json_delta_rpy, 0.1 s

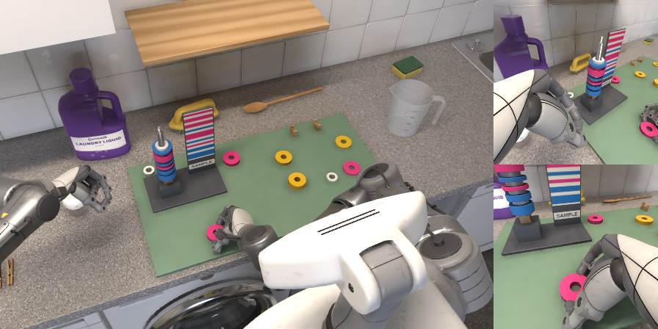R 513 15 21, 32 48 -82, 83 -55 0, 27, tips 14 20 125, 17 79 123, 7 47 76, -11 43 68. L 595 241 184, -23 -53 -82, -92 40 0, 0, tips 18 -43 122, 20 -56 123, 7 -47 73, -10 -44 65. Camera -78 221 1054, 57 -28 -77, -41 -91 3

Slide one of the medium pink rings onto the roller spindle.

{"right": {"position": {"x": 0.5, "y": -0.2, "z": 2.2}, "grip": 0.11, "middle": {"middle_x": 0.0, "middle_y": 0.0, "middle_z": -1.2}}, "left": {"position": {"x": 0.4, "y": 0.3, "z": -0.3}, "grip": 0.01}}
